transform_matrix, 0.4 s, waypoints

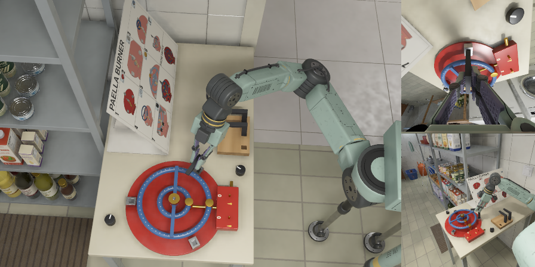R 685 -24 125, 19 40 -90, -91 42 0, 12. Camera 628 482 1323, 5 -44 -90, -99 -15 3
matrix: -0.374 -0.908 0.187 0.685 -0.816 0.418 0.400 -0.024 -0.441 -0.003 -0.897 0.125; gripper: 0.012

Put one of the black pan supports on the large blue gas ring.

matrix: -0.367 -0.912 0.184 0.684 -0.819 0.410 0.401 -0.025 -0.441 -0.003 -0.897 0.117; gripper: 0.000
